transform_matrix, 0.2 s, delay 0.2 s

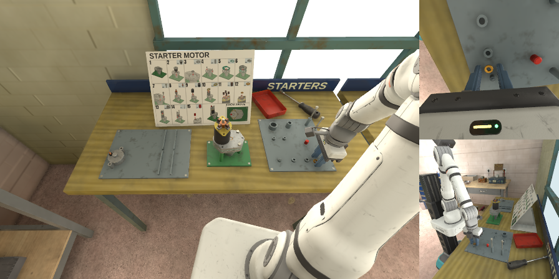R 446 -139 13, 0 0 -100, 99 16 0, 30. Camera -3 167 605, 60 14 -79, 23 -97 0
matrix: -0.157 0.988 0.000 0.446 0.988 0.157 0.004 -0.139 0.003 0.001 -1.000 0.013; gripper: 0.030

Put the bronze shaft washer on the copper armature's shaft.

matrix: -0.156 0.988 0.000 0.446 0.988 0.156 0.004 -0.139 0.004 0.001 -1.000 0.013; gripper: 0.000
